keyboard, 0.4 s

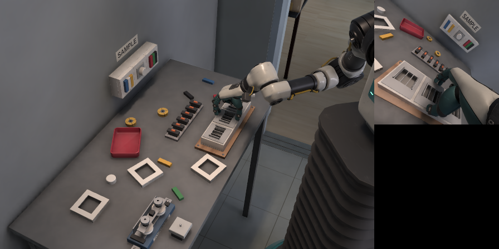R 143 974 1100, 0 100 0, -89 0 46, 59, tips 15 10 125, 24 85 126, 7 84 126, -10 40 66, -21 39 60. Base. Camera 1042, 0 68 73, 100 0 0

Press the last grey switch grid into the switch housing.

> x6 thumb 0 2 -1 index 0 -6 -1 middle -1 -4 0
